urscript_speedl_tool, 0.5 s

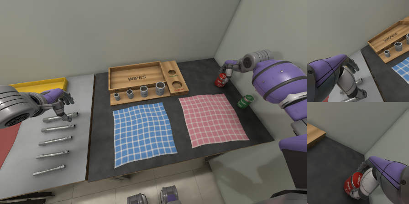R 380 496 494, 0 100 0, 10 0 99, 47, tips 15 15 125, 22 77 126, 4 77 125, -13 70 121. L -322 416 242, 0 100 1, 28 1 -96, 62, tips 15 -8 124, 21 -85 125, 4 -86 125, -12 -86 122. Base. Head -11 56. Camera 557, 0 83 56, 100 0 0

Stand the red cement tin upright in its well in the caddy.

speedl(in_tool([0.182, -0.036, -0.055, 0.01, -0.01, -0.19]), a=5) # right
rq_move(169) # right
set_thumb([0.001, 0.000, 0.000]) # right
set_index([0.000, 0.003, 0.002]) # right
set_middle([-0.002, 0.001, 0.000]) # right
set_ring([0.000, 0.000, 0.000]) # right
speedl(in_tool([0.000, 0.000, 0.000, 0.00, 0.00, 0.00]), a=5) # left
rq_move(91) # left
set_thumb([0.000, 0.000, 0.000]) # left
set_index([0.000, 0.000, 0.000]) # left
set_middle([0.000, 0.000, 0.000]) # left
set_ring([0.000, 0.000, 0.000]) # left
set_base([0.000, 0.000, 0.000])
set_head([0.00, 0.00])
